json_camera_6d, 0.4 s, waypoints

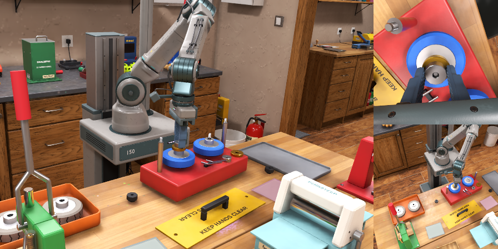R -22 53 1228, -7 94 33, -32 -33 89, 32. Base. Camera 599, 7 -94 -33
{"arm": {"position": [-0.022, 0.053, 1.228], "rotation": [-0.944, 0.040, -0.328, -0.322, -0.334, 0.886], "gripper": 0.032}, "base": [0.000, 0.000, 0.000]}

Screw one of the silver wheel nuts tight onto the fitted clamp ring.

{"arm": {"position": [-0.022, 0.053, 1.229], "rotation": [-0.996, -0.050, -0.075, -0.054, -0.335, 0.941], "gripper": 0.046}, "base": [0.000, 0.000, 0.000]}
